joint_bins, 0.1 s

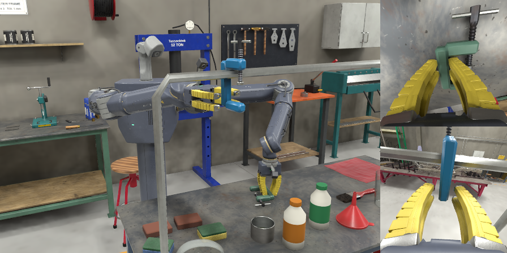R joints 97 -19 -76 44 22 -39 80, 827 345 550, 86 51 3, 52 -86 -1, 44. L joints 50 99 -85 122 -123 68 17, 281 576 13, 0 0 -100, 15 -99 0, 21. Camera 1663 285 704, -97 -4 -26, -4 100 -3

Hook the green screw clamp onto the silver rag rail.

126 135 130 148 133 112 128 101 130 131 134 131 130 136 126 11
